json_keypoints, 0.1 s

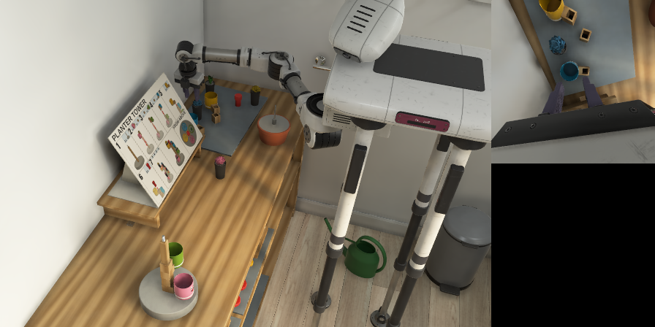R 807 -285 964, -3 -17 -98, -99 15 0, 36. Base. Camera 129 1384 2164, 19 -73 -66, -96 -29 4
{"arm": {"points": [811.0, -263.7, 1082.0, 835.2, -288.7, 963.8, 779.5, -280.4, 964.0]}, "base": [0.0, 0.0, 0.000]}

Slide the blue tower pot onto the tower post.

{"arm": {"points": [831.4, -267.7, 1043.9, 852.7, -294.2, 925.5, 799.0, -277.3, 925.4]}}
